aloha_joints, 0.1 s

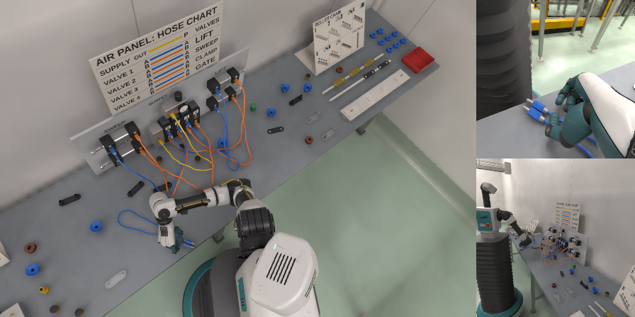R joints -9 37 109 81 -96 -48, 245 -253 884, -42 12 -90, 28 96 0, 6, tips 18 32 105, 18 62 106, 6 43 73, -10 40 65, -21 39 59. Torso joints 463. Base. Camera 199 23 2301, -16 -41 -90, -98 14 11
[-0.164, 0.638, 1.910, 1.407, -1.680, -0.843, 0.06, 0.018, 0.032, 0.105, 0.018, 0.062, 0.106, 0.006, 0.043, 0.073, -0.010, 0.040, 0.065, -0.021, 0.039, 0.059, 0.463, 0.000, 0.000, 0.000]

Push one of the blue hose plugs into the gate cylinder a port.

[-0.168, 0.585, 1.875, 1.352, -1.700, -0.897, 0.08, 0.018, 0.030, 0.106, 0.018, 0.063, 0.107, 0.006, 0.043, 0.073, -0.010, 0.040, 0.065, -0.021, 0.039, 0.060, 0.463, 0.000, 0.000, 0.000]
